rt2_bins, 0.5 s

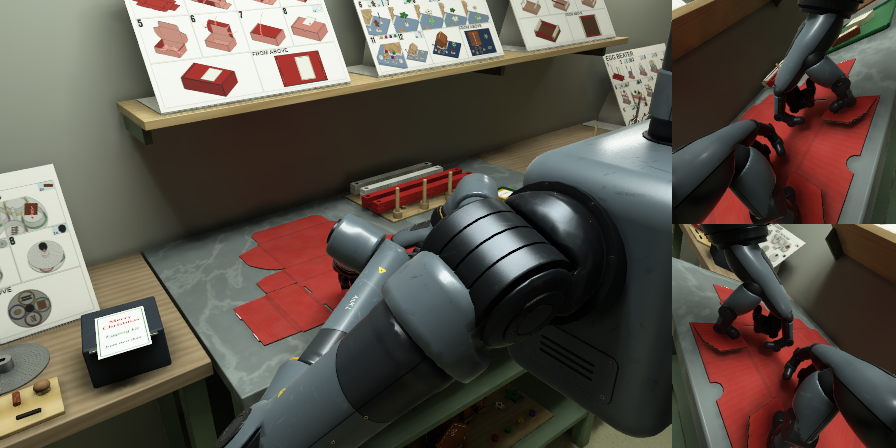R 501 -40 19, 8 6 -100, 86 50 10, 26, tips 17 17 109, 26 74 109, 6 44 75, -13 40 67. L 503 64 17, 9 -6 -99, -86 50 -10, 25, tips 17 -17 109, 26 -74 109, 6 -44 75, -13 -40 67. Base. Camera -172 525 555, 77 -47 -42, -54 -84 -5

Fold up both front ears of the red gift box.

0 128 130 131 125 131 124 190 128 129 126 128 128 128 128 128 128 128 128 128 128 126 120 132 132 131 189 128 127 127 128 128 128 128 128 128 128 128 128 128 128 128
